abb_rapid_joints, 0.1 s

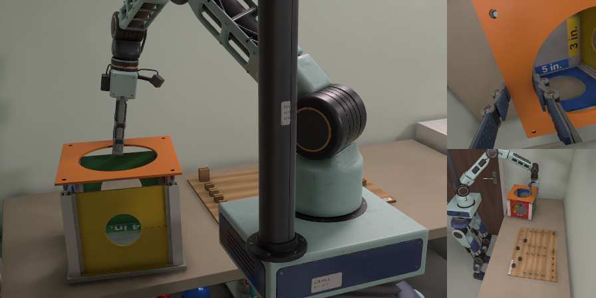R joints -35 46 -25 76 30 61 102, 592 251 234, 1 16 -99, -99 17 1, 42. Torso joints 437. Base. Camera -786 460 696, 89 -31 -33, -34 -94 -2
MoveAbsJ [-35.3,45.8,-25.1,75.6,30.4,61.2,102.5], vmax, fine, tool0;
g_MoveTo 41.8;
Set_torso [437.4];
Set_base [0.0,0.0,0.0];

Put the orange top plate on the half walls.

MoveAbsJ [-35.0,46.4,-24.9,75.4,30.6,61.2,102.3], vmax, fine, tool0;
g_MoveTo 32.2;
Set_base [0.0,-0.1,0.0];
